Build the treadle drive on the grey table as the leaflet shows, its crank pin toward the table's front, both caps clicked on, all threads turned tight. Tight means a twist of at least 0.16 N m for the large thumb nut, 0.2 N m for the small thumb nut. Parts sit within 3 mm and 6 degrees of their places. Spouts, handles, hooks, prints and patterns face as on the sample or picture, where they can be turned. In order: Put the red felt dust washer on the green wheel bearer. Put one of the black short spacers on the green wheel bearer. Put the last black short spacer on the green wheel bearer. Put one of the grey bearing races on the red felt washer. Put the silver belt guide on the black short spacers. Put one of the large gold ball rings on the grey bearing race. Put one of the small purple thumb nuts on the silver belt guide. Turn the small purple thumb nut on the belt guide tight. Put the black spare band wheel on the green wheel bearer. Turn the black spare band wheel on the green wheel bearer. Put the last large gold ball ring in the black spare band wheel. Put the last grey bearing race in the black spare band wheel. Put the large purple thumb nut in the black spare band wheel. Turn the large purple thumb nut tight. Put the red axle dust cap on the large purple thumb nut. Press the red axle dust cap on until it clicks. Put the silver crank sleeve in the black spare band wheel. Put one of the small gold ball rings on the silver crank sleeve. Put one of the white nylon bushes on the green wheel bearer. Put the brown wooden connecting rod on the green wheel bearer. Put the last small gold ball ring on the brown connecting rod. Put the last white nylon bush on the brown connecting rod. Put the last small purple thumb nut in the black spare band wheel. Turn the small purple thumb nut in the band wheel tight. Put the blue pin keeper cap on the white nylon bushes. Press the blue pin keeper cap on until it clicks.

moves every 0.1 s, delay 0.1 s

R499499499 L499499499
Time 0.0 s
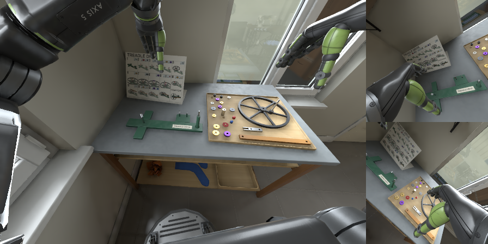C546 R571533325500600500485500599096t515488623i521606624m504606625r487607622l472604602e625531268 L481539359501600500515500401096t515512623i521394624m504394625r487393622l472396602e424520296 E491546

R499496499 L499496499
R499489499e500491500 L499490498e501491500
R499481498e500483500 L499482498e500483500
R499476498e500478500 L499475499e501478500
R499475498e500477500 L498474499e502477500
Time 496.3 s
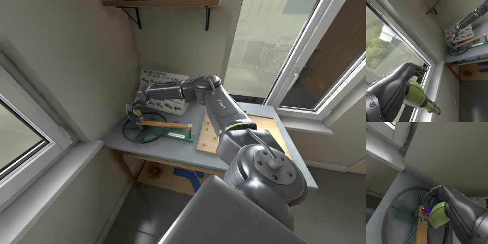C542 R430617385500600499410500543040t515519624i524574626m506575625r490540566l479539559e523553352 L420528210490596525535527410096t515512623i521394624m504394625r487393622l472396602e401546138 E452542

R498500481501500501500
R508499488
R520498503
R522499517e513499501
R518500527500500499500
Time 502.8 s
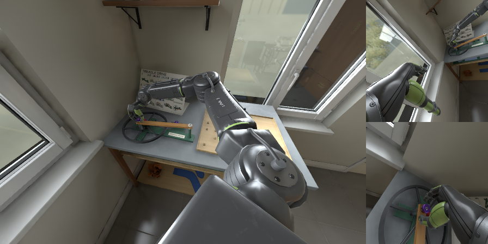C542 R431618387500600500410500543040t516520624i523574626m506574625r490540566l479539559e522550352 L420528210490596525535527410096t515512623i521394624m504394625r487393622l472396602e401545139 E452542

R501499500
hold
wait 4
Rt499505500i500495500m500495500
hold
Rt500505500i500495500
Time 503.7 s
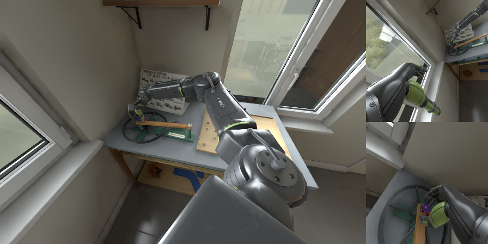C542 R431618387500600500410500543033t515523625i523571626m506571625r490540566l479539559e522550352 L420528210490596525535527410096t515512623i521394624m504394625r487393622l472396602e401545139 E452542

Rt500505500i500495500m500495500
Rt500504500i500495500
Rt500504500i500494500m500495500
Rt500505500i500494500m500495500
Rt500505500i500497500m500501500
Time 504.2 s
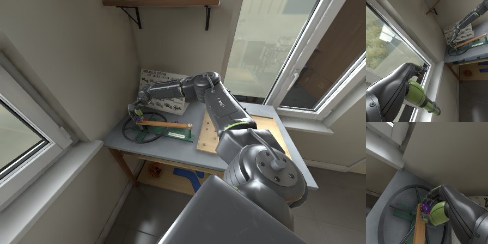C542 R431618387500600500410500543023t515528625i524565626m506566625r490540566l479539559e522550352 L420528210490596525535527410096t515512623i521394624m504394625r487393622l472396602e401545139 E452542

Rt500500499m500499500
Rt501513496i499492497m500493497r500500499l500500499
Rt502525491i498486495m499486495r500500497l500500498
Rt502525491i498486495l501500497
Rt502525491i498486495r500500497
Rm500488495r500500497l501501497
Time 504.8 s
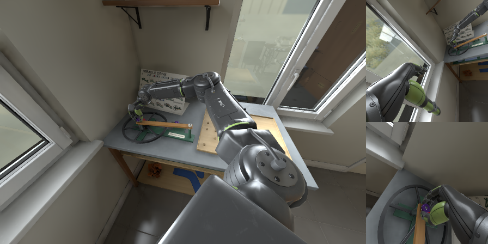C542 R431619387500600500410500543017t515531624i524563625m505564625r490540563l479539557e522550352 L420528210490596525535527410096t515512623i521394624m504394625r487393622l472396602e401545139 E452542

Rt503526490i498485495
Ri497485495m500487495r500500497l500500498
Rt503527489m500487494r500500497l500500498
Rt503528489m500486494l500500498
Rt503528488i497484494r500501497l500501498
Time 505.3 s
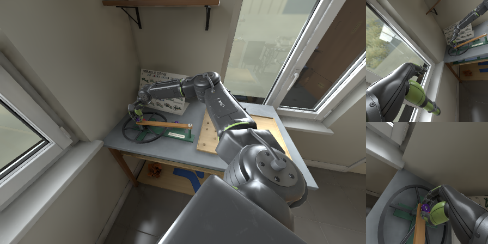C542 R431618387500600500410500543017t515531624i524563626m506564625r490540558l479540553e522550352 L420528210490596525535527410096t515512623i521394624m504394625r487393622l472396602e401545139 E452542

Rt503529488i497483494
Rt503530487m499485493l500501499
Rr499501499l500501499
Rt503531486i497482493
Rm500484493r499501499l500501499
R501499500500503500500t503532486i497481493r500502499
R501499500500509500500t504532485i497481492m500484492
R501498500500513501500t504533485
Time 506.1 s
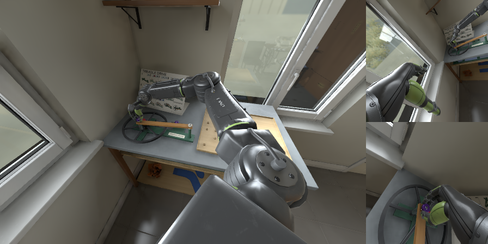C542 R431619387500600500411500546017t515532624i523563626m505564625r490543556l478542551e522549352 L420528210490596525535527410096t515512623i521394624m504394625r487393622l472396602e401545139 E452542

R501498501500515501500
R501498501500512500500e494490498
hold
hold
hold
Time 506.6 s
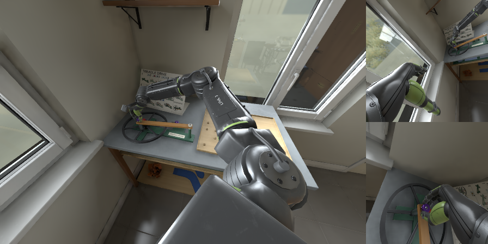C542 R432619387500600500421500562017t515532624i523562625m505563625r490543556l478542551e521546351 L420528210490596525535527410096t515512623i521394624m504394625r487393622l472396602e401545139 E452542

hold
hold
hold
R502498500500507500500
R502498500500513500500
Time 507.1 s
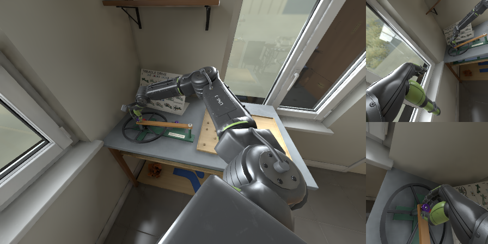C542 R432619387500600500424500565017t515532624i523563625m505563625r490543556l478542551e520545351 L420528210490596525535527410096t515512623i521394624m504394625r487393622l472396602e401545139 E452542

R502498501500514500500
R502498501501514500500
R502498500501509500500
hold
hold
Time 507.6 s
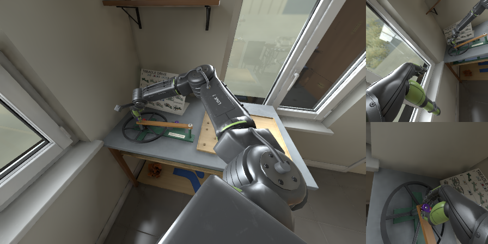C542 R432619388500600501438499578017t514532624i523563625m505563625r490543556l478542551e518544350 L420528210490596525535527410096t515512623i521394624m504394625r487393622l472396602e401545139 E452542

hold
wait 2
R502498501500506501500
R502498501500513501500
R502499501500515500500
R502499501500514500500
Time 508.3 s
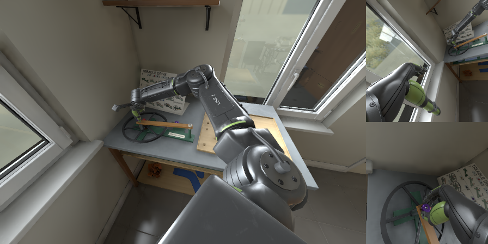C542 R432619388499600501447499585017t514532624i523563625m505563625r490543556l478542551e517544350 L420528210490596525535527410096t515512623i521394624m504394625r487393622l472396602e401545139 E452542

R502498501500509500500
hold
hold
hold
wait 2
R502499500500514500500e488496496
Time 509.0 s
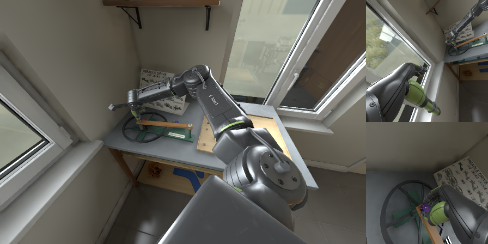C542 R432618388500600501457499590017t514532624i523562625m505563625r490543556l478542551e514544350 L420528210490596525535527410096t515512623i521394624m504394625r487393622l472396602e401545139 E452542

R502498500500527500500
R502498500500520500500
hold
hold
hold
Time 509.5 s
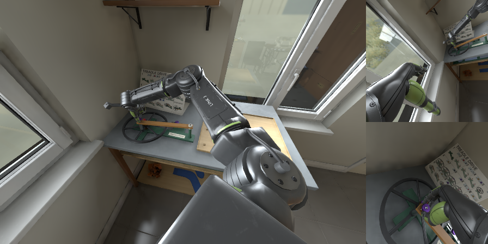C542 R432619388500600500481499598016t514532624i523562625m505563625r490543556l478542551e508543348 L420528210490596525535527410096t515512623i521394624m504394625r487393622l472396602e402545138 E452542

R503498500500500500500
hold
hold
R502498501500514500500
R502498501500527500500
R502498500500520500500
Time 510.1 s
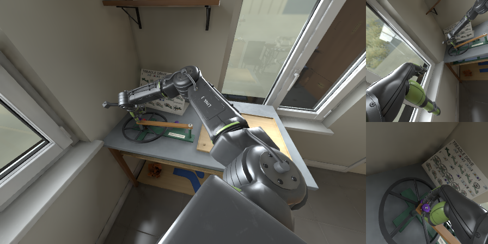C542 R432619388500600500496500600016t513532624i523562625m505563625r490543556l478542551e506544347 L420528210490596525535527410096t515512623i521394624m504394625r487393622l472396602e401545138 E452542

hold
hold
hold
hold
hold
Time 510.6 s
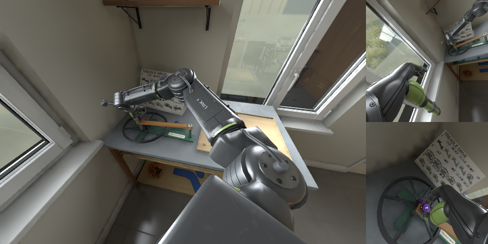C542 R432619388500600500507500600016t513532624i523562625m505564625r490543556l478542551e502545345 L420528210490596525535527410096t515512623i521394624m504394625r487393622l472396602e402545138 E452542

hold
R503498500500513500500e487501494
R503498500500523501500
R503498500500517500500
hold
Rt509533485i497481493
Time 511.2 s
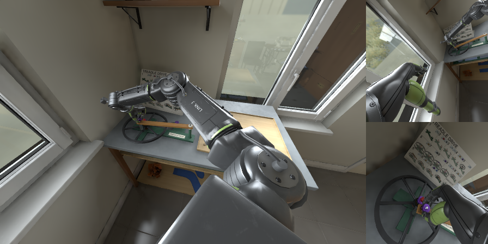C542 R432619388500600501529499596016t511532624i523562625m505564625r490543556l478542551e496547342 L420529210490596525535527410096t515512623i521394624m504394625r487393622l472396602e402546138 E452542

hold
hold
hold
hold
hold
